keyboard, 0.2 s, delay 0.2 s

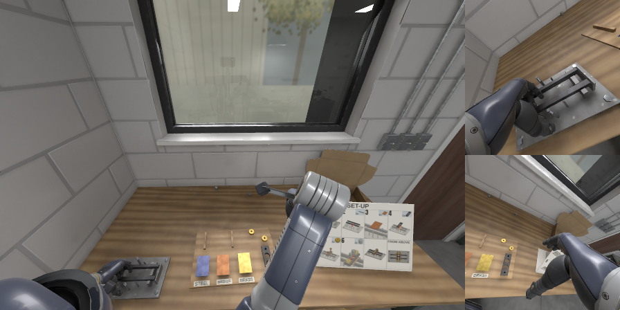R 174 404 310, 0 100 0, 31 0 95, 96, tips 15 -12 123, 21 106 124, 4 106 125, -13 107 122, -28 104 102. L -437 759 288, 13 99 2, 3 1 -100, 41, tips 15 -6 124, 16 -81 126, 6 -43 74, -10 -41 64, -22 -40 58. Base. Camera 803, 0 51 86, 100 0 0

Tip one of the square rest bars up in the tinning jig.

L> z12 index 0 -1 0 ring 0 1 0 little 0 1 1
